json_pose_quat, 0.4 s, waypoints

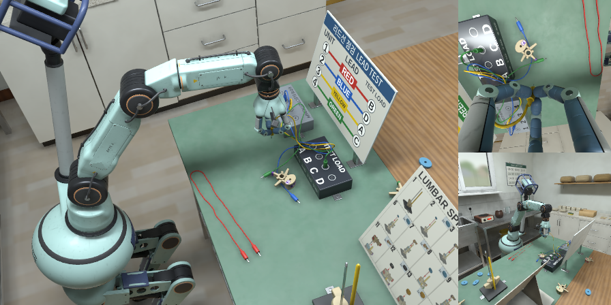R 543 -100 184, -1 -3 -100, -74 67 -1, 6, tips 0 -14 133, 5 3 139, -10 9 133. Base. Camera 178 -1123 1322, 15 65 -74, 94 -32 -10
{"arm": {"position": [0.543, -0.100, 0.184], "rotation": [0.011, 0.404, -0.915, 0.009], "gripper": 0.006, "thumb": [0.000, -0.014, 0.133], "index": [0.005, 0.003, 0.139], "middle": [-0.010, 0.009, 0.133]}, "base": [0.000, 0.000, 0.000]}

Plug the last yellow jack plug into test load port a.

{"arm": {"position": [0.642, -0.110, 0.174], "rotation": [-0.106, 0.351, -0.930, 0.037], "gripper": 0.000, "thumb": [0.000, -0.006, 0.127], "index": [0.001, 0.002, 0.135], "middle": [-0.002, 0.000, 0.124]}}
